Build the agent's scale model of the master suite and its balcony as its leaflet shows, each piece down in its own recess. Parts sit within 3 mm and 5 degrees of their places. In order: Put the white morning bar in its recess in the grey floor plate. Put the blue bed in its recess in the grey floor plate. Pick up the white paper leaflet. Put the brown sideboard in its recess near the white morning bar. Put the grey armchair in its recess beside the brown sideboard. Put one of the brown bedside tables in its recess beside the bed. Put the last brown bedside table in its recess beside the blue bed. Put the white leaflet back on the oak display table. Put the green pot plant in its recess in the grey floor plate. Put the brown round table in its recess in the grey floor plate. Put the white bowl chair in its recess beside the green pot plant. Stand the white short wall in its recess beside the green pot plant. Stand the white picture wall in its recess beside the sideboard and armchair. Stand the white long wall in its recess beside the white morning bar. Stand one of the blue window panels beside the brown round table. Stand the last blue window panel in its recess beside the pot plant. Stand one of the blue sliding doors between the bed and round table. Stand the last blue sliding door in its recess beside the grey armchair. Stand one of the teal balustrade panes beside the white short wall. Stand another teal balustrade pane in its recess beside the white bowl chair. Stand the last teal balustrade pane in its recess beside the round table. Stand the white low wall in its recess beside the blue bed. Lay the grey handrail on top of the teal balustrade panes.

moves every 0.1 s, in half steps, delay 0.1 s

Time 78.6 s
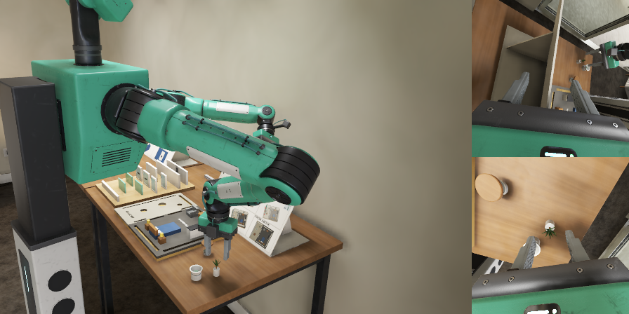C519 R490672509500600500591500459051e527573435 L532629594501571429430450449071e438582631

hold
hold
hold
L494498500
R496498502 L493498502
R494498503 L492498503
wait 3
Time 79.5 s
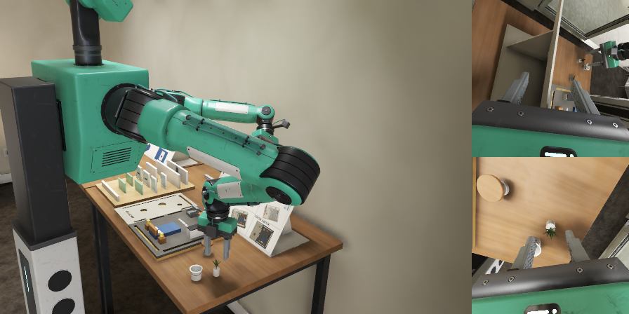C519 R490672509500600500591500459051e527574435 L531629594500571429430450449071e437582632

hold
R497500500 L497494500
R499514499 L497476500
R498532496 L496454499
R497544497 L496436499
R497548500500502500490e509520522 L490426502
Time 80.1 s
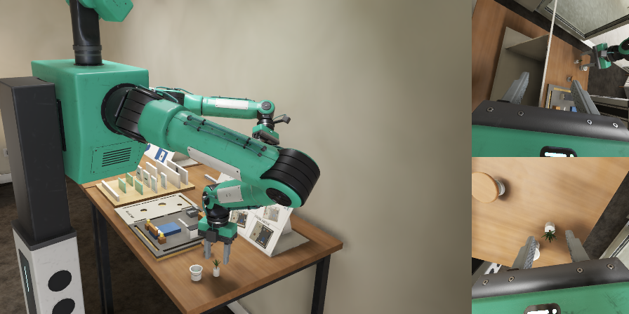C519 R490678509500600500591500459051e528577437 L531620594501571430430450449071e437578634

R497540500e509516522 L461436516508504500500
R497526500501500499460 L428458531516510501500
R496512502501500499460 L405480541517512499500e441482573
L397498544517512499500e429486574
L397510546517512499500
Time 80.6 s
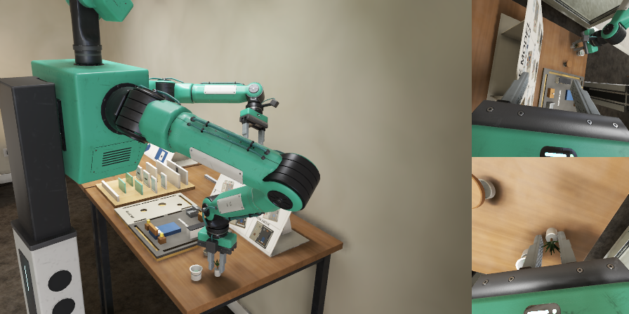C519 R490684509500600500591500459026e529579440 L513611602496580440426457448071e422572651

L398514545517512499500
L398516545518512498500
L398516545518512498500
L398514545517512499500
L400514546517512499500e422486540
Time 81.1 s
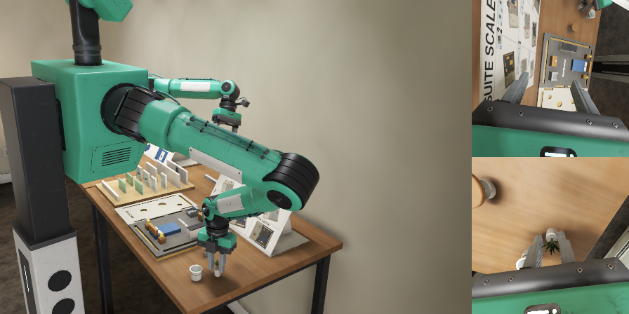C519 R490684509500600500591500459025e529579440 L486615615493589455420468450071e400571667

L400514546518512498500
L401514545518512498500
L401514545518512498500
L401512545517512497500
L401512545518512495500
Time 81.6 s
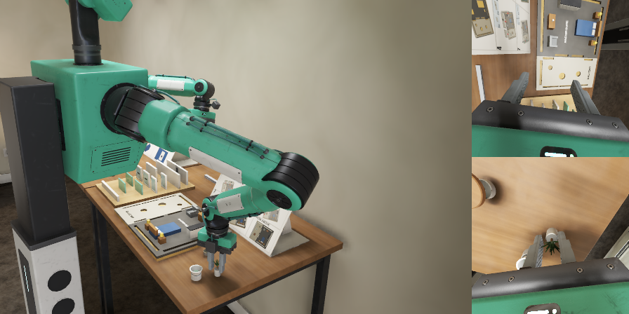C519 R490684509500600500591500459025e529579440 L459619627492596472413479454071e375568675

L401512545518512495500e402486515
L403512543515512495500e398486510
L404514545515512495500
L405518543517512494500
L408522540517512494500
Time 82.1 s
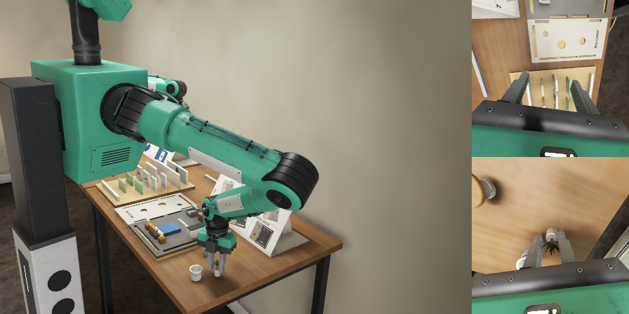C519 R490684509500600500591500459025e529579440 L433623640496599489408492462071e346565676

L424534536517510494500
L444540528517510494500
L471526514
L489508503503502500500
hold
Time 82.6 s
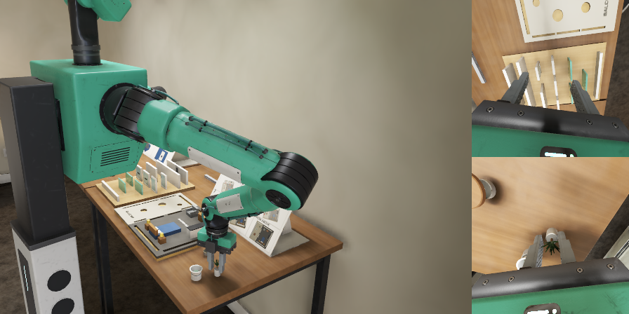C519 R490684509500600500591500459025e529579440 L420631646500600500405500468071e331566673

hold
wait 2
L501500499
L503500497
hold
hold
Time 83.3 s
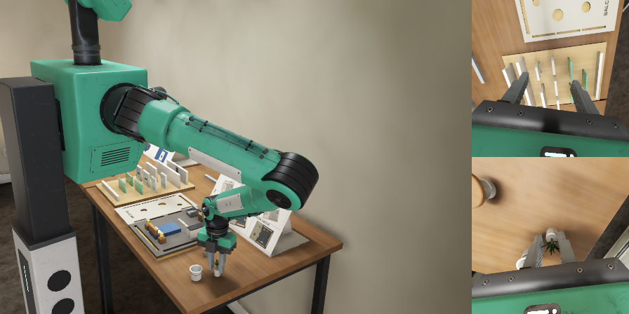C519 R490684509500600500591500459025e529579440 L420631646500600500405500468071e332566674

hold
R499490499
R497474500
R495442512500500503500
R488418527502500504500
